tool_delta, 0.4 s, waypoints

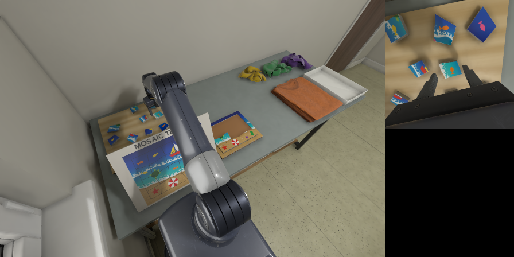R -212 736 689, -4 100 4, 80 1 60, 64. Base. Head -29 53. Camera 1590, 0 80 60, 100 0 0

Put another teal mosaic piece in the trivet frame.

R498500501499494500501 B500500500
